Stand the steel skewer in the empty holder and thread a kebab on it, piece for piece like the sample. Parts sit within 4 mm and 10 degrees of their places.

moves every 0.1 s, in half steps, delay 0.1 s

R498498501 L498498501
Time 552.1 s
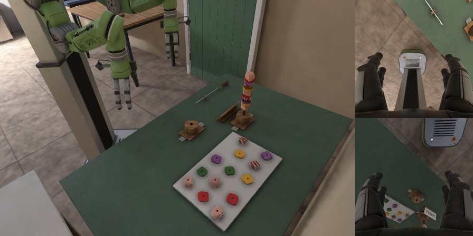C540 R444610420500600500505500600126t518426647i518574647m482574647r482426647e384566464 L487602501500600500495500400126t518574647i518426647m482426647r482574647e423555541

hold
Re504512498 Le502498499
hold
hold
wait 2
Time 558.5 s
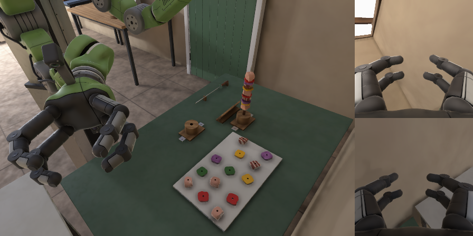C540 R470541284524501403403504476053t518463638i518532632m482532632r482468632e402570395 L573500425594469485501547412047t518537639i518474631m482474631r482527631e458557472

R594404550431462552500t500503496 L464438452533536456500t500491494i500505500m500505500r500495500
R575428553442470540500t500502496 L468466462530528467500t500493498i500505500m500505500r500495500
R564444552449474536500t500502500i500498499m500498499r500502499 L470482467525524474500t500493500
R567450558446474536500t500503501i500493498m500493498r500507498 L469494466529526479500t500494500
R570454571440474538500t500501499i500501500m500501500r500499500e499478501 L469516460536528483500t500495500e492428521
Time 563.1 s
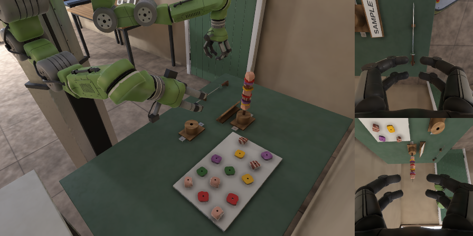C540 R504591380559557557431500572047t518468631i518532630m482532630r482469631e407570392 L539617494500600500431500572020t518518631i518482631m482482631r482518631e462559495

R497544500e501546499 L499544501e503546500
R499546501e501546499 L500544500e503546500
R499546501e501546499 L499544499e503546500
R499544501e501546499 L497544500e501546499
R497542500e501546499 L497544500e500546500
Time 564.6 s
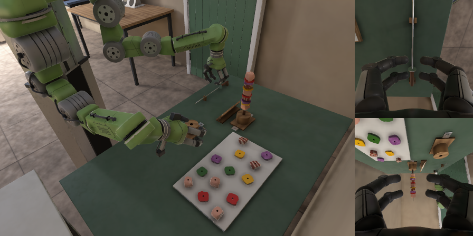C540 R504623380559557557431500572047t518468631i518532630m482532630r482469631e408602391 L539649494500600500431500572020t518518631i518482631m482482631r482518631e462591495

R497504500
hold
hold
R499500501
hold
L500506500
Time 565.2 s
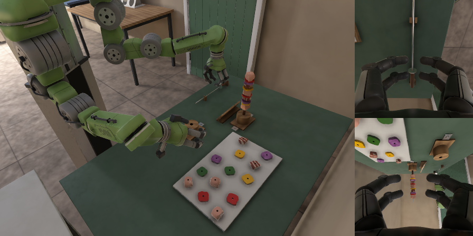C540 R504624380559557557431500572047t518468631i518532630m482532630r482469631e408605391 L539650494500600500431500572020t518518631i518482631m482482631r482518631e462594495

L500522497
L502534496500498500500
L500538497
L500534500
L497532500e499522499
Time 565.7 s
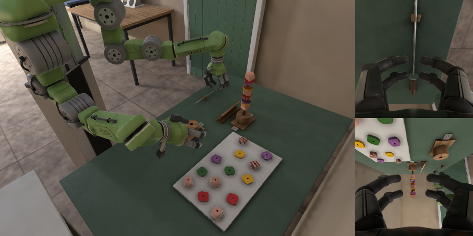C540 R504625380559557557431500572047t518468631i518532630m482532630r482469631e408605391 L539658493499600500430499572020t518518631i518482631m482482631r482518631e462597495

Re501504499 L497524500e499520499
L497512500
hold
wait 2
Lt500495500i500505500m500505500r500495500
hold
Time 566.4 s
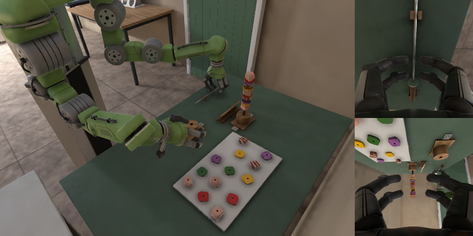C540 R504624380559557557431500572047t518468631i518532630m482532630r482469631e408605391 L539661493500600500430500571020t518518631i518482631m482482631r482518631e462600495

Lt500495500i500505500m500505500r500495500
Lt500497500i500505500m500505500r500495500
Lt500497500i500505500m500505500r500495500
Lt500497500i500505500m500505500r500495500
Lt500496500i500505500m500505500r500495500
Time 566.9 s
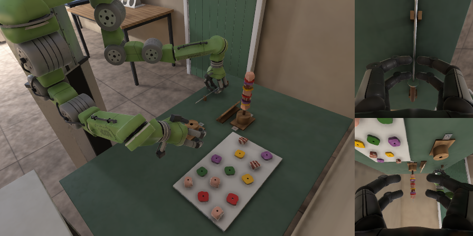C540 R504625380559557557431500572047t518468631i518532630m482532630r482469631e408605391 L539661493500600500430500571006t518512631i518489631m482489631r482511631e462600495

Lt500496500i500505500m500505500r500495500
Lt500496500i500501500m500500499r500500499
Lt500500499i500503498m500503498r500497498
Lt500498497i500506495m500506495r500494495
Lt500496496i500509494m500510494r500491495
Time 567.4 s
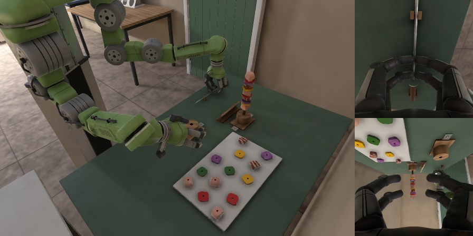C540 R503625380559557557431500572047t518468631i518532630m482532630r482469631e408605391 L539661493500600500430500571000t518508631i518492631m482492631r482508631e462600495

L499490501m500509495
L497470500t500498499i500504498m500504498r500495498
L496448496497498500500i500505498m500505498r500494498
L491430484489494499500t500498499i500505497m500506497r500494497e496474501
L480426467477488499500t500497498i500506496m500507496r500493496e488482505
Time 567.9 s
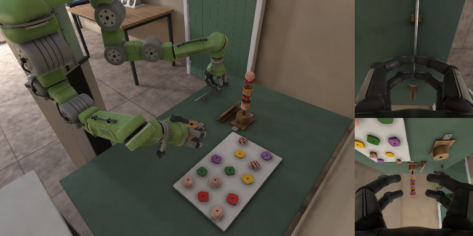C540 R504625380559557557431500572047t518468631i518532630m482532630r482469631e408605391 L539654492500600498429501571000t518508630i518494630m482494630r482507630e461596495

Re501498499 L467434443463482501500i500507496r500492495e476498506
L457444426452476503500
L454450420446474503500
L453450416445472502500
L453454416445474505500
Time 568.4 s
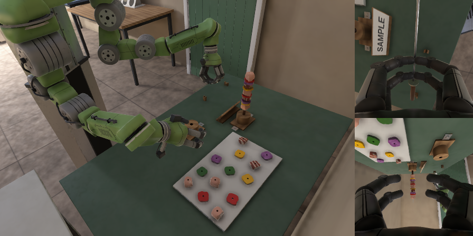C540 R504625380559557557431500572047t518468631i518532630m482532630r482469631e408605391 L530638475504593463418524551000t518508630i518494630m482494630r482507630e450597497

L452456414443476509500
L453460413443480514500
L452466411442488520500
L453472410444494524500
L454478414445500529500
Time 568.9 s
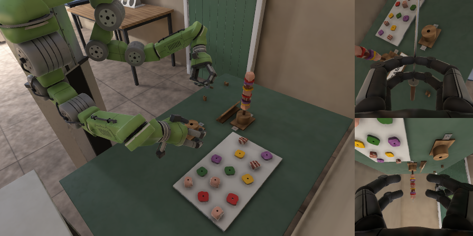C540 R503625380559557557431500572047t518468631i518532630m482532630r482469631e408605391 L519628453507569428409533523000t518508630i518494630m482494630r482507630e440603496

L457484417448506532500
L460488420449510533500
L462494423452514536500
L465496429454518536500
L469500436459518532500
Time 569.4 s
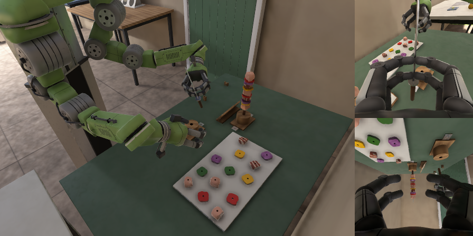C540 R504625380559557557431500572047t518468631i518532630m482532630r482469631e408605391 L509623431488531406403515517000t518508630i518494630m482494630r482507630e439606495

L475500449465514527500
L482500465475510520500
L487500480485508511500
L492500491494504505500
hold
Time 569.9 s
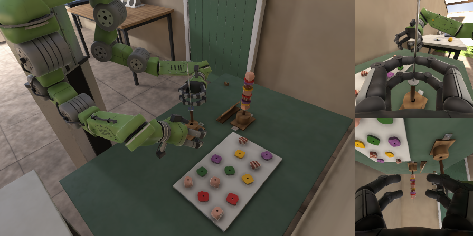C540 R504625380559557557431500572047t518468631i518532630m482532630r482469631e408605391 L503623419473501404404500527000t518508630i518494630m482494630r482507630e445609492

hold
hold
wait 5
L500506500
L501514499501500501500
L500516500
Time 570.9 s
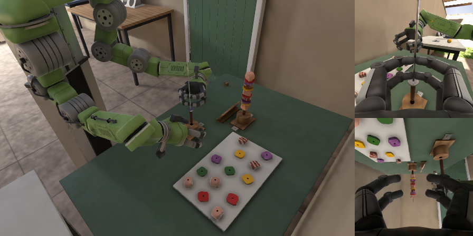C540 R503625380559557557431500572047t518468631i518532630m482532630r482469631e408605391 L503624419472500404404499528000t518508630i518494630m482494630r482507630e446610492

L499516501
L499520501
L499526501
L499530501
L499534501
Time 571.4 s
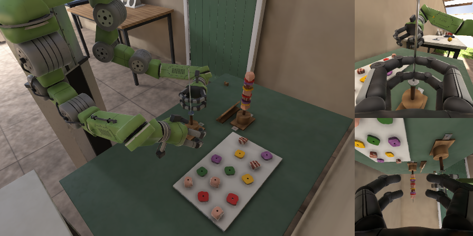C540 R503625380559557557431500572047t518468631i518532630m482532630r482469631e408605391 L503629419472501404404499528000t518508630i518494630m482494630r482507630e446611492

L500528500
L499520501
L497510500
hold
hold
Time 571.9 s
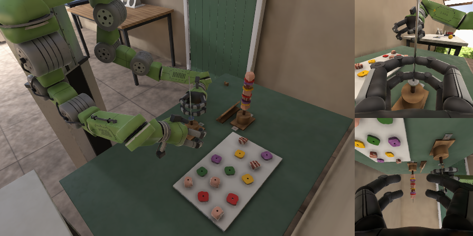C540 R504625380559557557431500572047t518468631i518532630m482532630r482469631e408605391 L503635419472501404404498528000t518508630i518494630m482494630r482507630e447613492

hold
R514508482497516503500 Lt500499499i500503498m500504497r500495497
R530516465494532505500 Lt500499500i500501500m500501500r500499500
R543524450494548508500 Lt500501500i500499500m500499500r500501500
R548528440494558511500 Lt500502500i500498500m500498500r500502500
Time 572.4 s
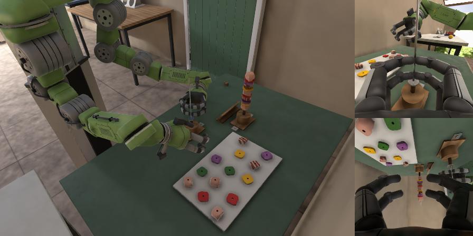C540 R508627375565560547442500581047t518468631i518532630m482532630r482469631e408606392 L503635418472501404404498528000t518508630i518494631m482493631r482508631e447613492

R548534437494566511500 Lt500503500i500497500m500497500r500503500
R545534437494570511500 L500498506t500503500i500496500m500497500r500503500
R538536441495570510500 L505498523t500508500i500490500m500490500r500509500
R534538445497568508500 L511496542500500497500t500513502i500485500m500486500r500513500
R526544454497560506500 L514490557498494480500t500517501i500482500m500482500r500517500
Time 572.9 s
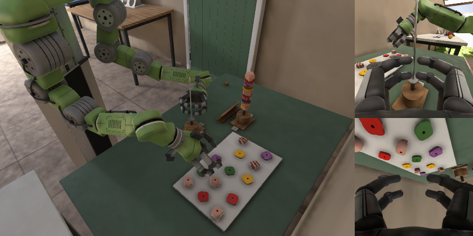C540 R520637357573569504496499600048t518468631i518532630m482532630r482469631e409609393 L504635421472501404404499528012t518515630i518487630m482487630r482514631e448613492

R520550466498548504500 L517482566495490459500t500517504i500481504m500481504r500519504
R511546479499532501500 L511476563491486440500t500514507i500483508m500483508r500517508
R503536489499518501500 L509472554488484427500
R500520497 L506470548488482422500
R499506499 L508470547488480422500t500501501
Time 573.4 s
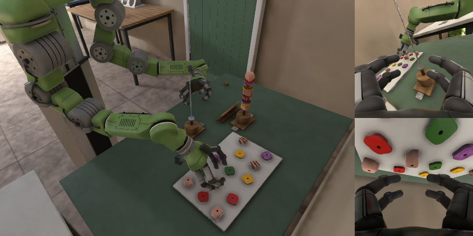C540 R524648350568571482526500597048t518468631i518532630m482532630r482469631e412612394 L508629438488505401415551513059t518537638i518462638m482462638r482538638e440614497

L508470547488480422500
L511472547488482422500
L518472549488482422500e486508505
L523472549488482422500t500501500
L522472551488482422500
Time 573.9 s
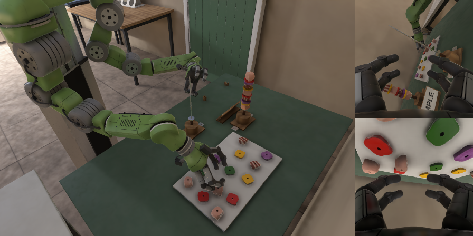C540 R524648350568571481526500597048t518468631i518532630m482532630r482469631e412612394 L512622449505498400462592497059t518537639i518462638m482462638r482538639e433616498

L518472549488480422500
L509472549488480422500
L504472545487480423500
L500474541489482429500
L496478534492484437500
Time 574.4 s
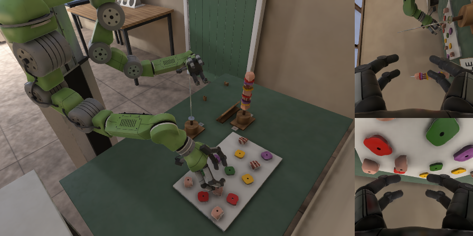C540 R524648350568571481526500597048t518468631i518532630m482532630r482469631e412612394 L516615462516481403531594486060t518538639i518462638m482462638r482538639e433620499

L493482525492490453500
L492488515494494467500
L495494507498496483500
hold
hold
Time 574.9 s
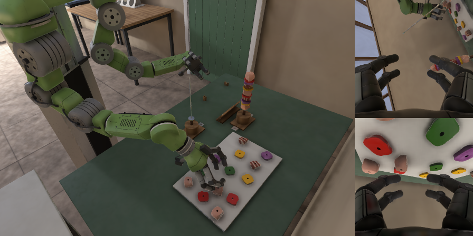C540 R524648350568571481526500596048t518468631i518532630m482532630r482469631e412612394 L515612467515472405561578487060t518538639i518462638m482462638r482538639e433622500

hold
R502496482500506500500
R504496466501514499500
R505498461501516499500
R504500469500512500500
R501500483
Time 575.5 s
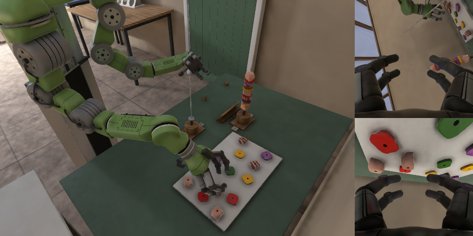C540 R525648345567571477533499594048t518468631i518532630m482532630r482469631e414612392 L515612467515472405560579487060t518538639i518462638m482462638r482538639e433623500

R497498494499504499500
R497498500499502499500
R499498501
hold
hold
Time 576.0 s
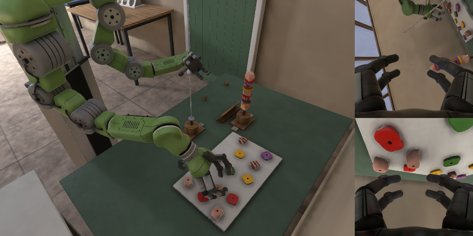C540 R525648342566571474536500593048t518468631i518532630m482532630r482469631e415612392 L515612467515472405560579487060t518538639i518462638m482462638r482538639e433623500

hold
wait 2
R497518500i500498500m500498500r500502500
R497536500t500505499i500492498m500492498r500508497
R497544500t500501500i500498500m500498500r500502499
R499536501t500507498i500491497m500491497r500509497
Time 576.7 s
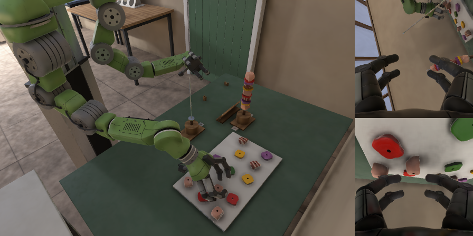C540 R525653342566571474536500593041t518471630i518528629m482528629r482473629e415613392 L515612467515472405560579487060t518538639i518462638m482462638r482538639e433623500

R499522501t500499500i500502501m500502501r500497501
hold
Rt500497501i500505502r500495502
hold
Rt500504501i500497501m500497501r500502501
Rt500510500i500491500m500491500r500508500
